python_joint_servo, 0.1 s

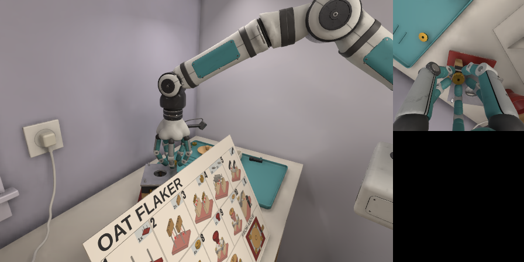R joints -27 48 73 0 59 -69, 647 296 907, 0 -1 -100, -11 99 -1, 32, tips 0 -25 147, 23 -8 146, 14 19 147, -14 19 147, -23 -8 146. Torso joints 661. Base. Camera 166 722 1259, 62 -70 -36, -73 -68 4
arm.servo_j([-0.466, 0.839, 1.271, -0.003, 1.034, -1.210])
arm.gripper.move(0.032)
arm.move_thumb(0.000, -0.025, 0.147)
arm.move_index(0.023, -0.008, 0.146)
arm.move_middle(0.014, 0.019, 0.147)
arm.move_ring(-0.014, 0.019, 0.147)
arm.move_little(-0.023, -0.008, 0.146)
torso.move(0.661)
base.move(0.000, 0.000, 0.000)

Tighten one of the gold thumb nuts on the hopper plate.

arm.servo_j([-0.465, 0.836, 1.277, -0.003, 1.027, -1.674])
